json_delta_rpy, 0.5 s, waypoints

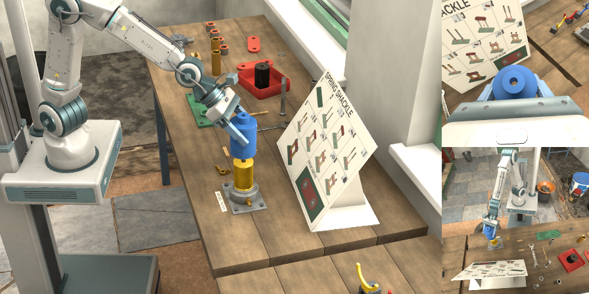R 606 -149 228, 67 -18 -72, -26 -96 0, 72. Base. Camera 626 -1486 1129, -6 81 -58, 100 5 -2

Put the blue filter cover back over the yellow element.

{"arm": {"position": {"x": -0.4, "y": -0.1, "z": -79.0}, "grip": 0.56}}
